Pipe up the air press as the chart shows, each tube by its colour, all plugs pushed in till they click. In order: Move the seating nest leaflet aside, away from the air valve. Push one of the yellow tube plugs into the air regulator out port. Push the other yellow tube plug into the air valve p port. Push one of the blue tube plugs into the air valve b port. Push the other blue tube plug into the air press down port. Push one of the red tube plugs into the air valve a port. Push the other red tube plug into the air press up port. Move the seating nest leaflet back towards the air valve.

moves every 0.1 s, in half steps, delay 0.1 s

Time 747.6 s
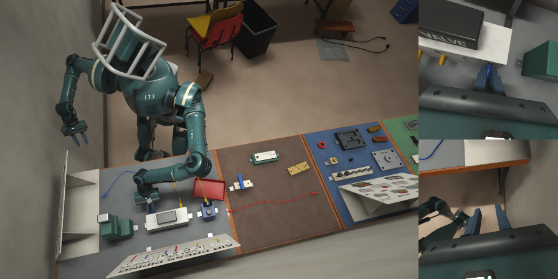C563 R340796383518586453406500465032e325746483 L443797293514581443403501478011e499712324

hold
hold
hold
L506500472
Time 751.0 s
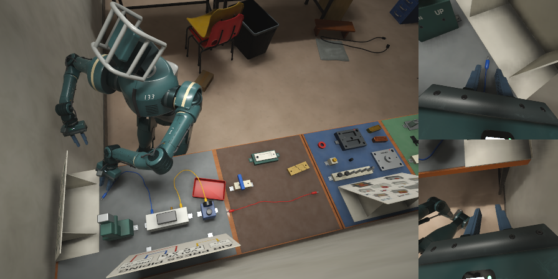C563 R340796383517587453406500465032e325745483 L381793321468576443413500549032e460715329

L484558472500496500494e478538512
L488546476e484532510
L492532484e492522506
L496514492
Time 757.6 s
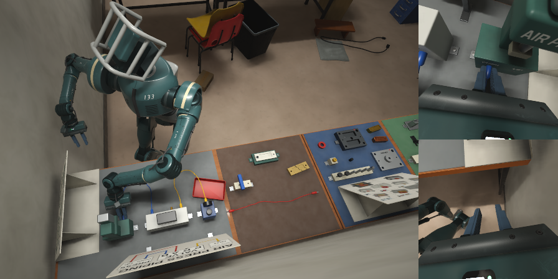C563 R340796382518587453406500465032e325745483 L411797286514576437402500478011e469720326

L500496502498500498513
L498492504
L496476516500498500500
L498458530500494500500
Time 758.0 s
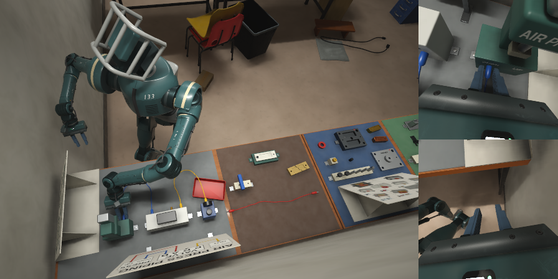C563 R340796383517586453406500465032e325745483 L411796286514576436402500478024e469719326

L514436534500488500500
L534420528500480500508
L554414518500476500500
L568418507500476500500
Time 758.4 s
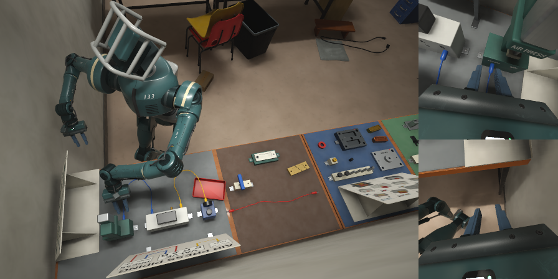C563 R340796383518586453406500465032e325745483 L415781293521576438405500468032e475709325

L582428501500474500500e562450498
L592442499500474500500
L602456499502474498500
L606468499502474498500
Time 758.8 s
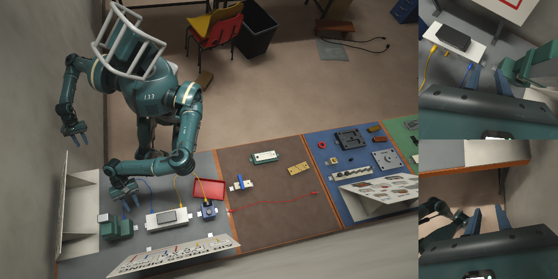C563 R340796383518586453406500465032e325745483 L430767293530576442412499453032e486702324

L608476499500476500500
L610482501500476500500
L610486501500474500500
L608490499500474498500e580492523
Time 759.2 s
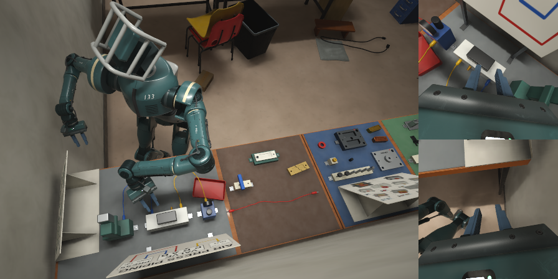C563 R340796383518586453406500465032e325745483 L454762293540576449422499438032e504699326

L608492499500476498500
L608496501502476500500
L610498501502474500500
L608498499500474498500
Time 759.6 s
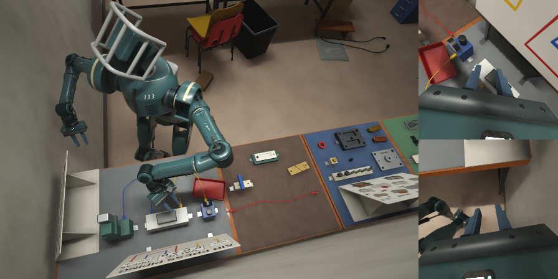C563 R340796383518586453406500465032e325745483 L478760293549577458435500424032e522699332

L608500499500476498500
L606500501500476500500e564510546
L608502501500476500500e562510550
L608502501500476500500e554518548
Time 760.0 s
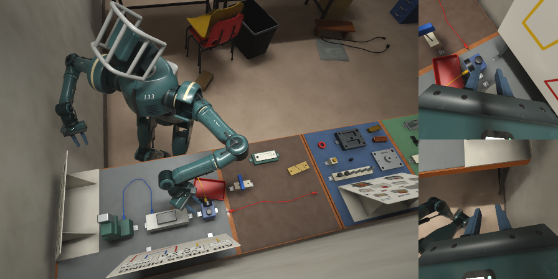C563 R340796383518586453406500465032e325745483 L505760293556577469452500412032e541702344

L606504501500476500500e550522548
L606504501500476500500e542518546
L606506499500474498500
L606508499500474498500
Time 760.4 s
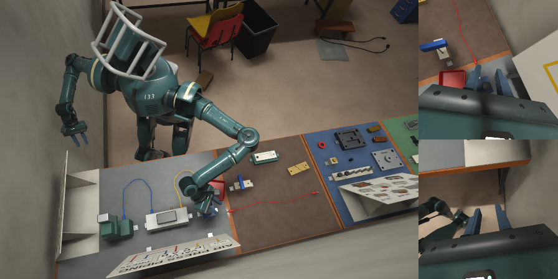C563 R340796383517586453406500465032e325745483 L526761293560577479467500406032e549706352

L606512501500476500500
L604516501500478500500
L602522501500478500500
L596528501500480500500
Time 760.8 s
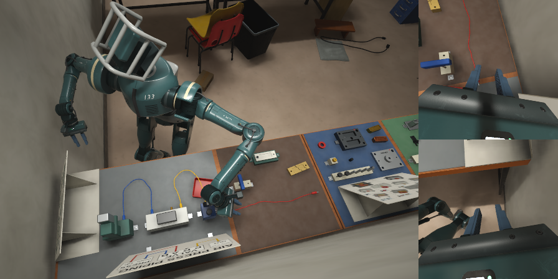C563 R340796383517586453406500465032e325745483 L549763293563577491485501401032e555710360

L582530499500486498500
L562526498
L532514500
L510504500498500500500
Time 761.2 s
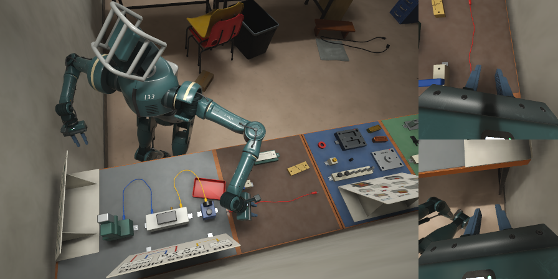C563 R340796383517587453406500465032e325745483 L567769292564576498496501400032e557713363

hold
hold
hold
B499503502
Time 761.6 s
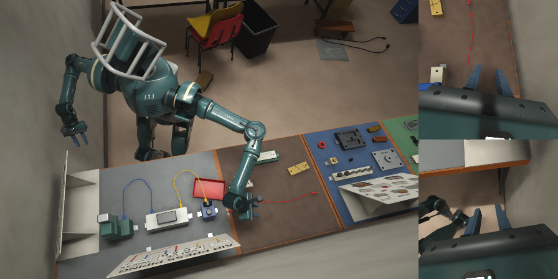C563 R340796383517587453406500465032e325745483 L569770292564577497496500400032e558713364

B497507505
B495513509
B493518512
B491522515
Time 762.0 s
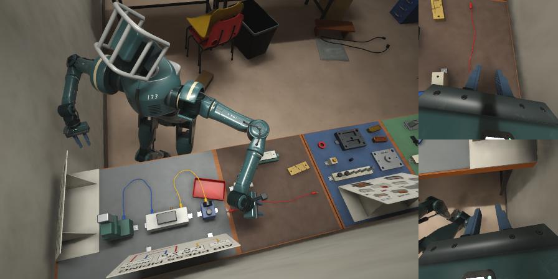C563 R345796381519586453407500463032e328745482 L575770295565576498498500400032e562713365

B489526518
B487529520
B486532522
B485534523
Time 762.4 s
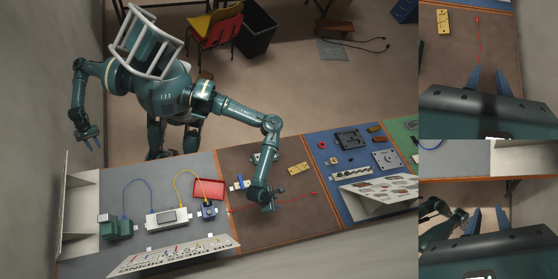C563 R361796376521587454409500458032e337745476 L596770304564576502503500400032e577713373

B485536524
B484536525
B484535525
B485534524
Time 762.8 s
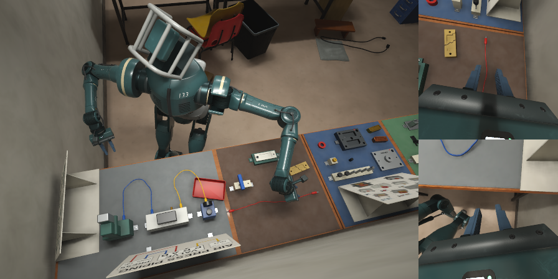C563 R382796372524587456413500451032e351745470 L622770317564577507511500401032e598713384

B486533523
B487531521
B489528519
B490524516
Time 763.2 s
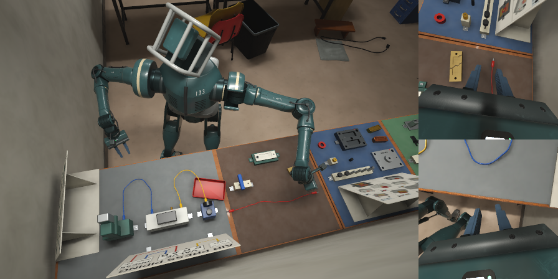C563 R402796369527587458416500446032e364745465 L645770331563577511517500402032e617713397

B492519513
B494514510
L498498500 B496510507
hold
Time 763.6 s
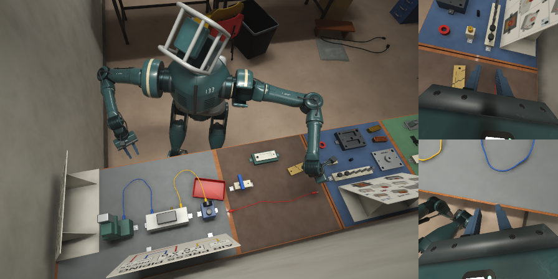C563 R413796368529587459418500442032e373745462 L657770339563577514521500402032e628713405

hold
hold
hold
hold
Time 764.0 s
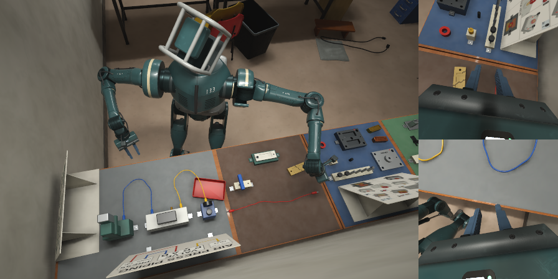C563 R413796368529587459418500442032e374745462 L657770340563576514521500402032e629713406

hold
hold
L490512484
L480526468
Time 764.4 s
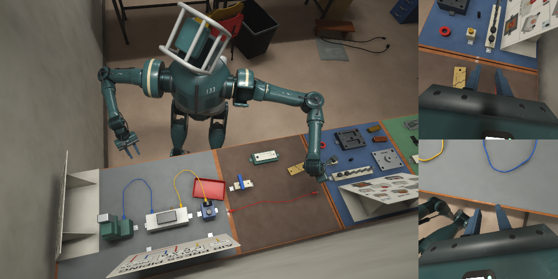C563 R413796368529586459418500442032e374745462 L657771338563576514521500402032e629713404

L470538452500500504500
L466548442498500506500
L468558440498500506500
L474564446498502506500
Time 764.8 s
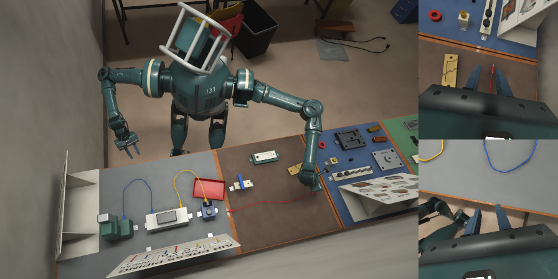C563 R413796368529587459418500442032e374745462 L651779328561578513521500402032e625712394

L494560468
L512550490
L514528500500500502500
hold
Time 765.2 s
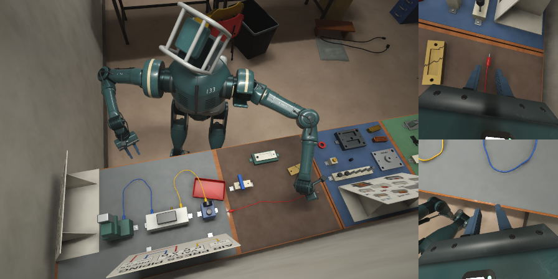C563 R413796368529587459418500442032e374745462 L650791323559580513521500402032e620715384

hold
hold
L514524502
L530548504
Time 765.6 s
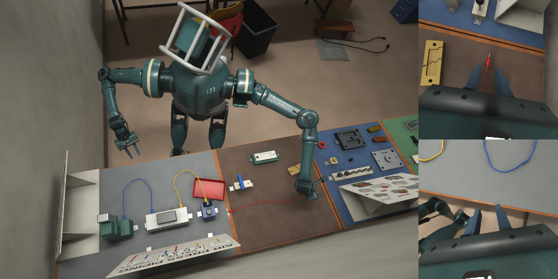C563 R413796368529586459418500442032e374745462 L651793323559580513521500402032e619716383

L536560506
L534556506500500500494
L526544506
L518530504
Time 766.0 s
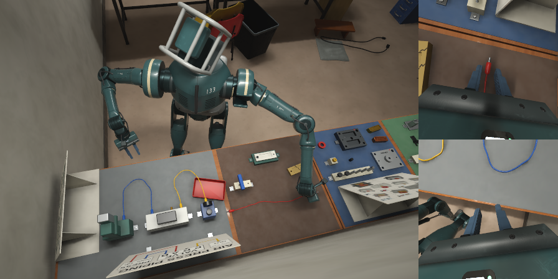C563 R413796368529587459418500442032e374745462 L659805324559580513521501402026e617721380

L508514500498500500500
L502504500
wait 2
L502502500500500500474
hold
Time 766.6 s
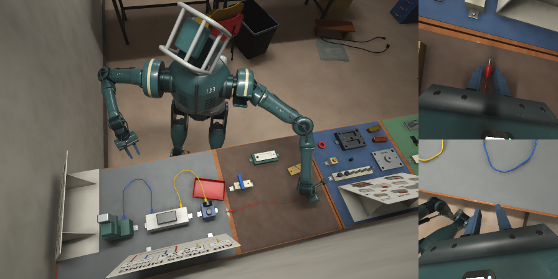C563 R413796368529586459418500442032e374745462 L660807324559580512521500402027e617722380

hold
hold
hold
hold
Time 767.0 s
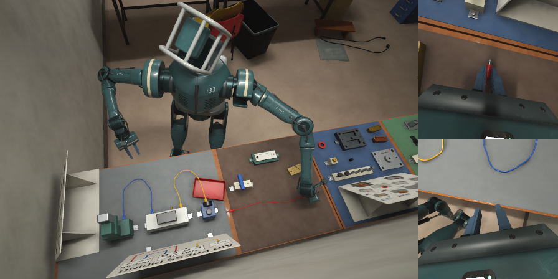C563 R413796368529586459418500442032e374745462 L660807324559580512521500402011e617722380

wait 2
L500476500e506482506
L500446500500504500500e518472524
L498416500500508498500e528472544
L496400498500512496500e530466548
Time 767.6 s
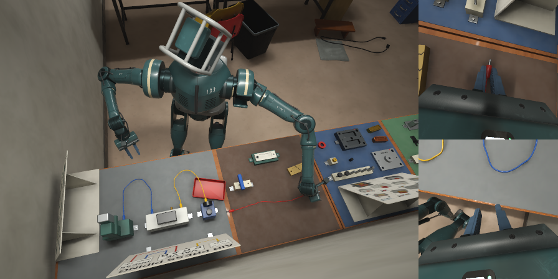C563 R413796368529587459418500442032e374745462 L660801324559580512519500402011e619719382

L494392496500516496500
L494392498500518496500
L494392498500516496500
L492392498502516496500
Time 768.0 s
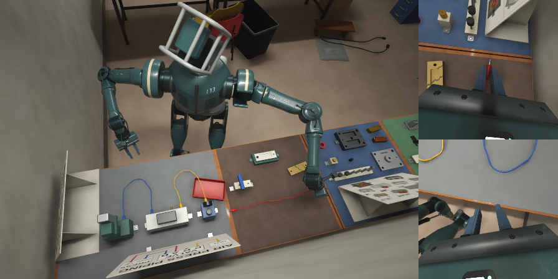C563 R413796368529587459418500442032e374745462 L658778324562578504508499400011e625713393

L492392496502518496500
L492392496500518496500
L492392496500516496500
L492392496500516496500
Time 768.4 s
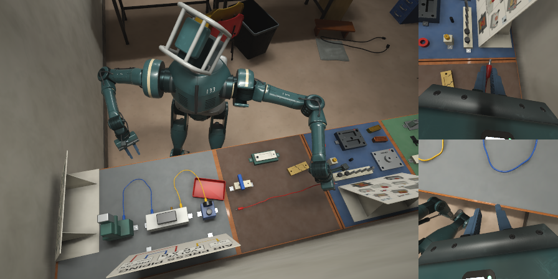C563 R413796368529587459418500442032e374745462 L657754323564577496495499400011e627710400

L490392498500518494500
L490392498500518494500e498474504
L490392496500516496500
L488390496500516496500
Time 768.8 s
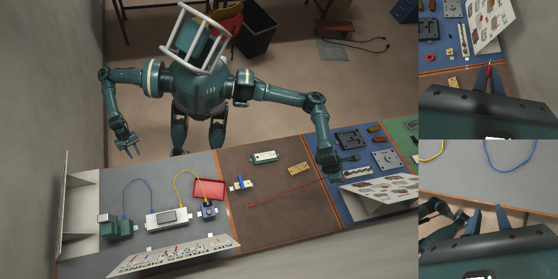C563 R413796368529587459418500442032e374745462 L655731322566574487482500402011e628707402

L488394496500518496500
L488392496500518496500
L486392496500518498500
L484392496498520498500
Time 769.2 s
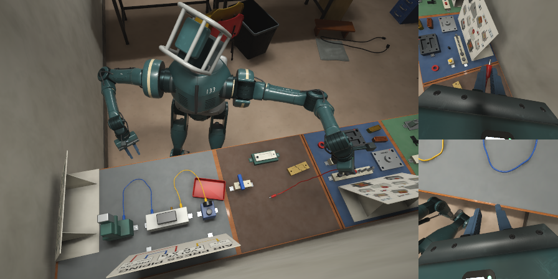C563 R413796368529587459418500442032e374745462 L651704322565573478467500406011e625699399

L484394496498522498500
L484394496498522498500e480448486
L480392496500520498500
L478392496500520498500
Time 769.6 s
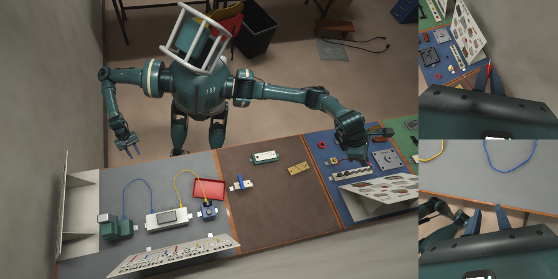C563 R413796368529587459418500442032e374745462 L648683321561572468454500411011e622691397

L472396496498520498500
L462400496498522498500
L448406496498522498500
L440418496500520498500
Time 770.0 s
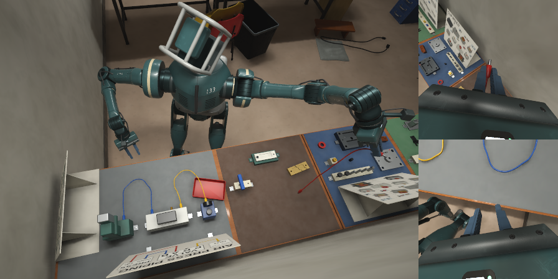C563 R413796368529587459418500442032e374745462 L642660320556571458440500420011e614678393

L460452498
L486486498
hold
hold
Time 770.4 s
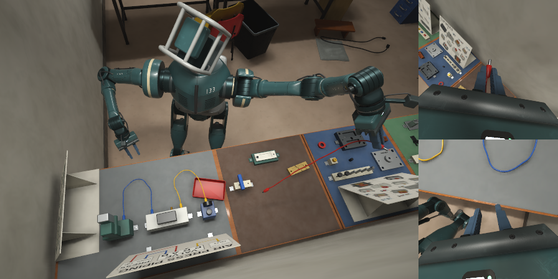C563 R413796368529587459418500442032e374745462 L633649320553571453433500425011e608670390

hold
hold
hold
hold
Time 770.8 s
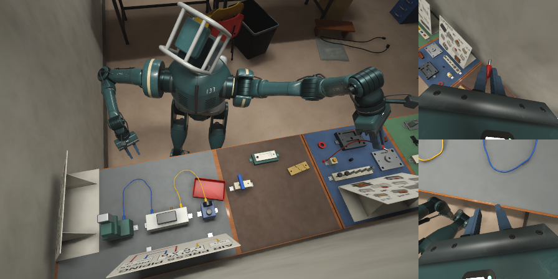C563 R413796368529587459418500442032e374745462 L633649320553571453433500425011e608670390

hold
L460476498500512500500
L418454497502522500500
L394452499504526500500
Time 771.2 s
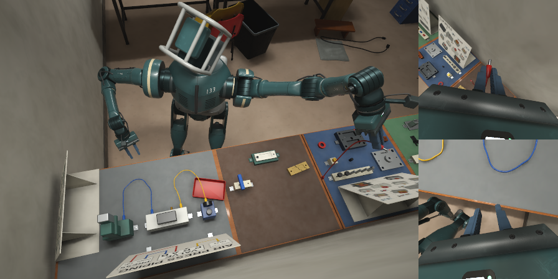C563 R414796368529587459418500442032e374745462 L628646319550571450429500430011e604667390

L392468497504526502500
L394482497504526502500e472478496
L392490497504526502500e476478500
L388494497502526502500e478482498
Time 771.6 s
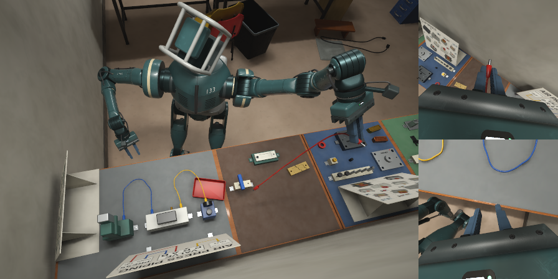C563 R413796368529587459418500442032e374745462 L607640319540573444418502443011e599663388

L386500497502526502500e476484494
L388504495504526500500e474486492
L390506495504526500500e472482496
L388508495504526502500e470484492
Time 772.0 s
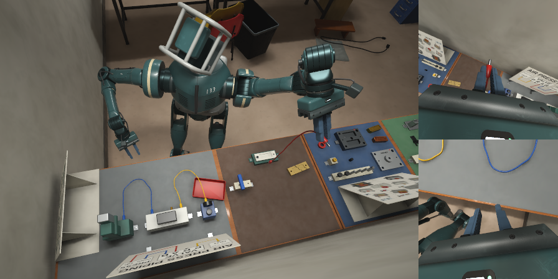C563 R413796368529587459418500442032e374745462 L582639318529574439408502460011e594659388

L388510495504526502500e468488486
L388514491504526502500e466488488
L390516491502524502500e464486490
L390518491502524502500e462490486
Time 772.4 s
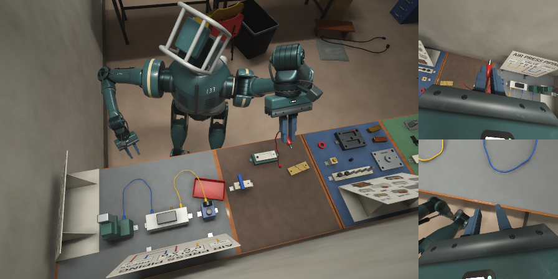C563 R413796368529587459418500442032e374745462 L558642317516576437402503478011e586656386

L390520489504526502500
L392524487504526502500
L392528487504526502500
L394530487502526502500
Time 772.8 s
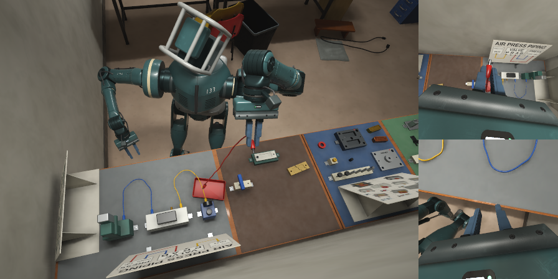C563 R413796368529587459418500442032e374745462 L533646315503578437400502497011e577654381

L394530487502526500500
L394530487502526500500
L394532485504526502500
L398532485504522502500
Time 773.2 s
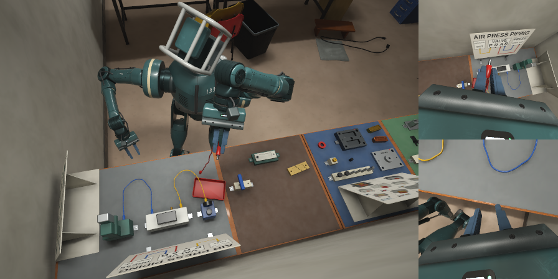C563 R413796368529587459418500442032e374745462 L510653312491579439401501517011e566656375

L404532487502518502500
L422524491500512500500
L444516492500506500500
L472508496
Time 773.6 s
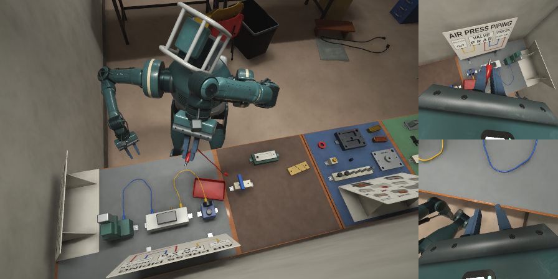C563 R413796368529587459418500442032e374745462 L489659310482580443405500530011e553658371

hold
L502500500
hold
hold
